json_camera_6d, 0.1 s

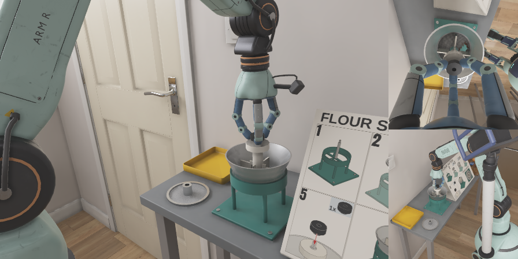R 143 11 686, 9 93 34, -91 22 -35, 25, tips 0 -20 146, 21 11 147, -16 9 146. Base. Camera 457, -9 -94 -34
{"arm": {"position": [0.143, 0.011, 0.686], "rotation": [0.405, 0.279, -0.871, -0.909, 0.221, -0.352], "gripper": 0.025, "thumb": [0.000, -0.020, 0.146], "index": [0.021, 0.011, 0.147], "middle": [-0.016, 0.009, 0.146]}, "base": [0.000, 0.000, 0.000]}

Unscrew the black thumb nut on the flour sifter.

{"arm": {"position": [0.144, 0.012, 0.684], "rotation": [0.265, 0.308, -0.914, -0.960, 0.178, -0.219], "gripper": 0.031, "thumb": [0.000, -0.024, 0.146], "index": [0.024, 0.012, 0.146], "middle": [-0.018, 0.012, 0.146]}, "base": [0.000, 0.000, 0.000]}
